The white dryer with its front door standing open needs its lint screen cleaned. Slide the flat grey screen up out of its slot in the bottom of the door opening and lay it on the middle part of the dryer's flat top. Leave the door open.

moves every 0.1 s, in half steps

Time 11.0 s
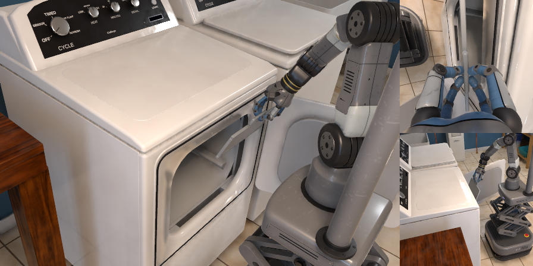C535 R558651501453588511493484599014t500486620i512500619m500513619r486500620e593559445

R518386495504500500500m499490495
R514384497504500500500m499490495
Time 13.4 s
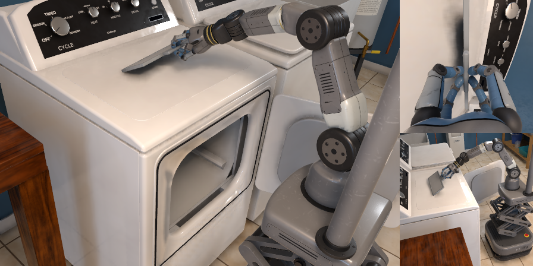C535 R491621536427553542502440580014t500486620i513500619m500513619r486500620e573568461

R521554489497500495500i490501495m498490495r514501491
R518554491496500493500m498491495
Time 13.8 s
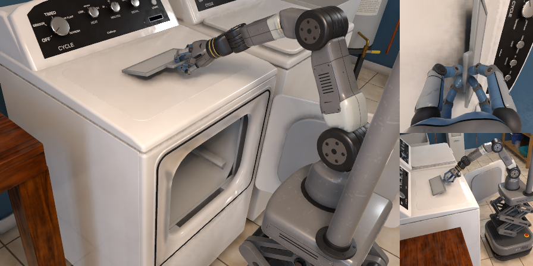C535 R494631534429558541500442582016t500484622i514500619m500513619r483500622e572569462

R507536496495500489500m498491496r518500489
R504526498m498492497
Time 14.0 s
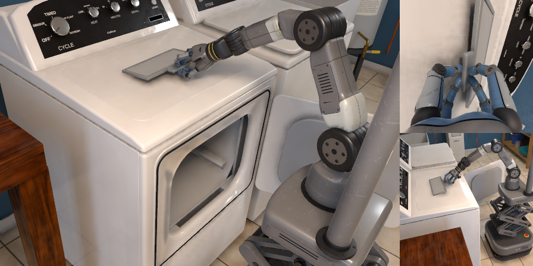C535 R495634534431560540498444583018t500482622i514500619m500513618r482500623e572569462

Rt500510495i490500496m498492498
Rt500510494m498492498r520500487
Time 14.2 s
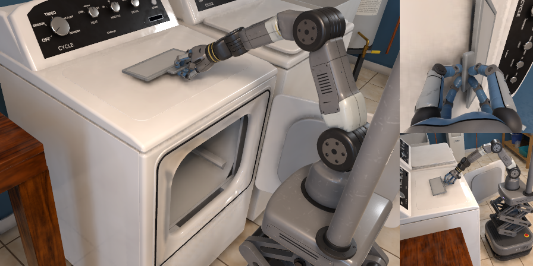C535 R495635534431560540498444583018t500482622i514500619m500513618r482500623e572570463

Rm498493499
Rt500508496i493500498m498494499r516500491
R502502499497500495500t500503499i497500499m499498500r506500497
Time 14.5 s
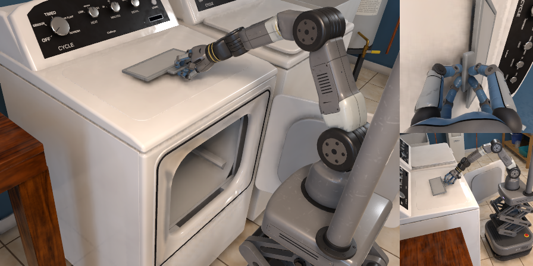C535 R495635534431560540498444583018t500482622i514500619m500513618r482500623e572570463

R500502500496502493500t500499500i501500500m500501500r499500500
R497500499495504491500t500497500i503500501m500503501r497500500
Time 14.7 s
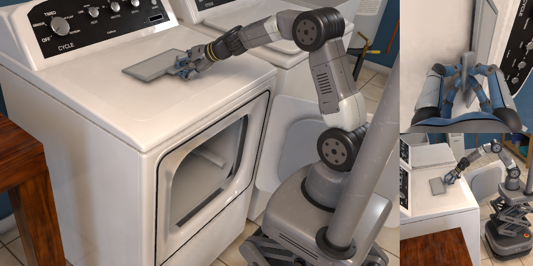C535 R494635534433563539498445583020t500480623i514500619m500513618r480500624e571570463

R497496499495506489500t500500499i501500500m500501500r500500499
R500494500494508488500t500499499i503500500m500503500r499500499
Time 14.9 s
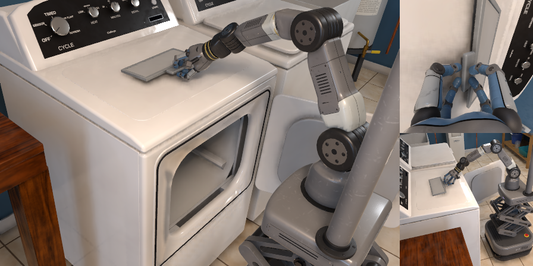C535 R494635534436566540497447585022t500479623i515500619m500515619r479500623e570570463

R500494500491508487500t500495500i507500501m500507501r494500499
R498494501489506483500t500487500i517500503m500517503r487500499
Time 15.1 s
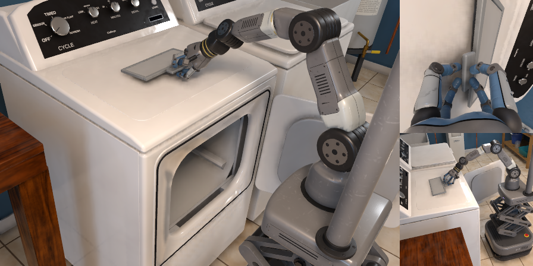C535 R494635534441571539497450587028t500476622i519500619m500518619r476500623e569571463

R497494504487506480500t500491501i515500504m500513504r490500500
R500496504487508480500t500490500i513500503m500513503r485500499
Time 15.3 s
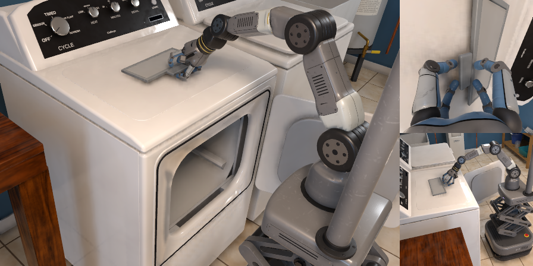C535 R493635534446575537495453588044t500469623i527500621m500527621r469500623e568572464

R501496502486508480500i508500501m500509502r489500499
R501498502486508482500t500494500i507500501m500509501r493500500
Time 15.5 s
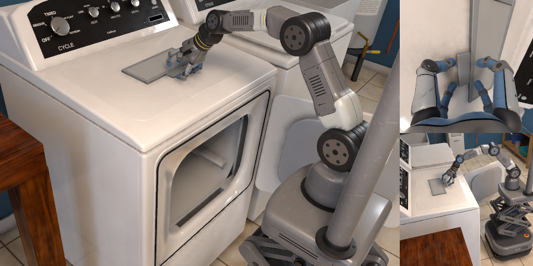C535 R493635535452581534495458591053t500466623i533500623m500532622r463500622e565574465

R501498502490508485500t500494501i507500501m500508501r497500501
R502498499491506487500t500495500i506500500m500506500r499500501
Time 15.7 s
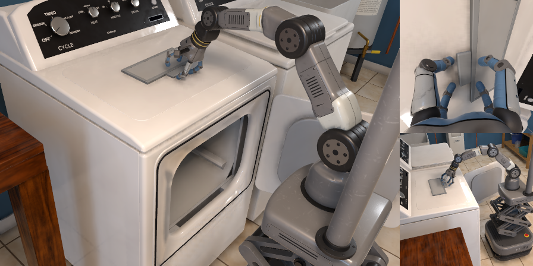C535 R493635535460586532495463593063t500461623i537500623m500538623r460500623e563576466

R505496497490506489500t500494500i507500500m500507500r497500501
R507498496494506492500r497500500
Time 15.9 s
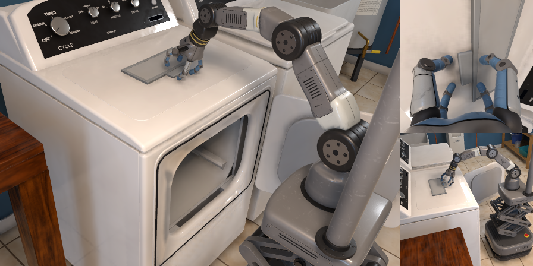C535 R494635535463588530496466594067t500459623i540500623m500540623r459500623e562578468

R509496495497504495500t500495500i506500500m500506500r495500500
R512496492t500496500
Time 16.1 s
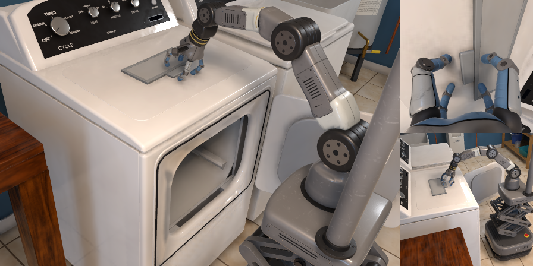C535 R495635534465589530497467594073t500457623i543500623m500543623r457500623e561578468

R513492491t500495500i506500500m500506500r494500500
R516486487t500496500
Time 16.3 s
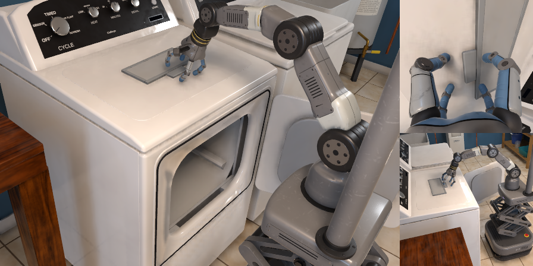C535 R496634533466589530497467594080t500453623i547500623m500547623r453500623e562577467

R520476486t500495500i506500500m500506500r494500500
R525458483t500496500
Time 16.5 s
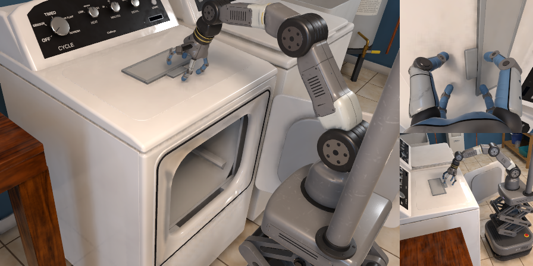C535 R497632532466589530497467594084t500451623i549500623m500549623r451500623e564575465

R528440479t500495500i505500500m500505500r495500500
R528422479t500496500i504500500m500504500r496500500
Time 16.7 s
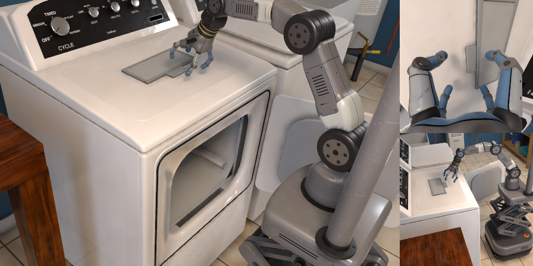C535 R500626530465589530497467594089t500449623i551500623m500551623r449500623e567572462

R528410479t500495500i505500500m500505500r495500500
R526404480t500496500i505500500m500505500r495500500
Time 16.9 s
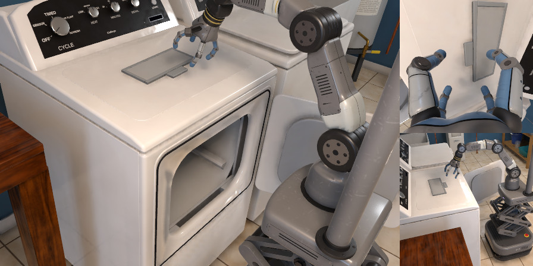C535 R503614527465589530497467594096t500445623i554500623m500554623r446500623e569569460

R522408482t500496500i505500500m500505500r495500500
R518422486t500496500i505500500m500505500r495500500
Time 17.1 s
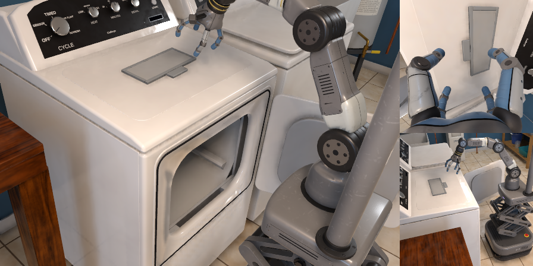C535 R505605525465589530497467594101t500443623i557500623m500557623r443500623e570568459

R513442491
R509468495t500498500
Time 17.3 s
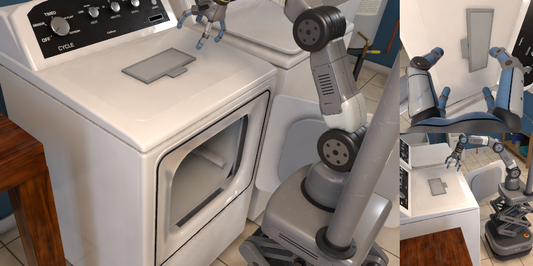C535 R506601524466589530497467594105t500441623i559500623m500559623r441500623e571568459

hold
hold
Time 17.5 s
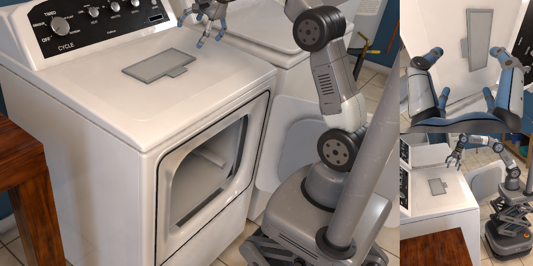C535 R507599524466589530497467594106t500440623i560500623m500560623r440500623e571568459

R502498499
hold
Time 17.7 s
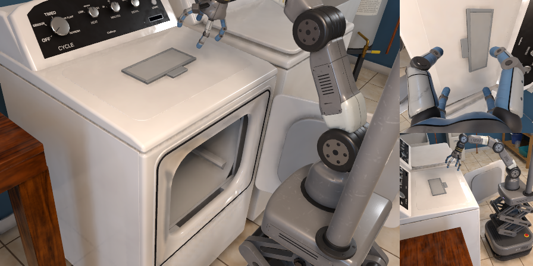C535 R506599524466589530497467594106t500440623i560500623m500560623r440500623e571568459

hold
hold
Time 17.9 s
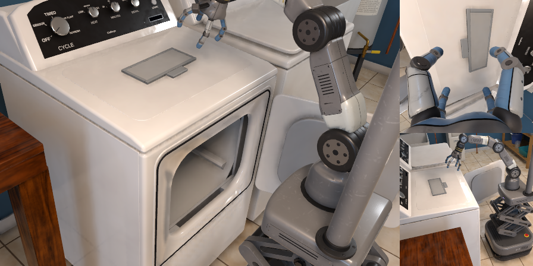C535 R506599524466589530497467594106t500440623i560500623m500560623r440500623e570568459

hold
hold
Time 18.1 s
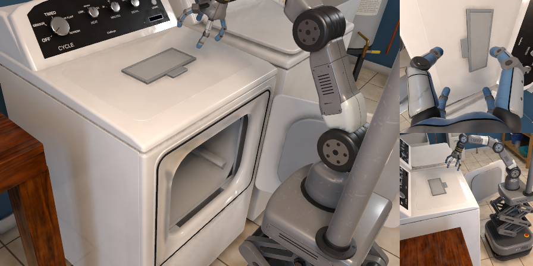C535 R506599524466589530497467594106t500440623i560500623m500560623r440500623e570568459

done
